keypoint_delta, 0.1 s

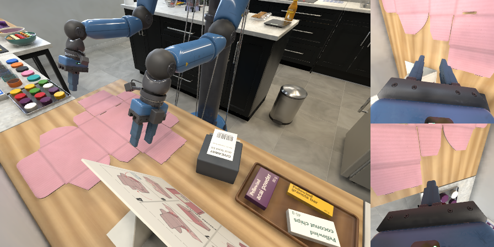R -471 402 653, -25 90 -36, -45 -44 -78, 0. L -123 391 351, -29 90 -32, 66 43 62, 40. Base. Camera 1293, 1 68 74, 100 -2 0

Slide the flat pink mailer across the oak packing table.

R499517485495497498492497501 L498519489494497494504493487 B500500500
